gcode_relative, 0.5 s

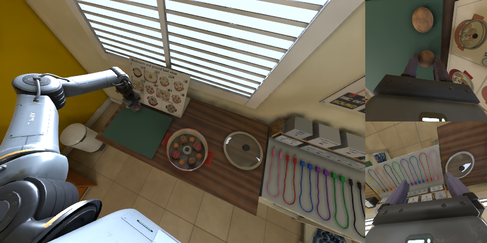R 413 -490 1196, 0 0 -100, 0 100 0, 94. L 470 540 828, 0 0 -100, 98 -18 0, 39. Base. Head 29 64. Camera 214 30 1560, 38 21 -90, 48 -88 0

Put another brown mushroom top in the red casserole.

T2 G91 G1 X-29.9 Y-82.3 Z62.4 A0.0 B0.0 C8.3 S33.9
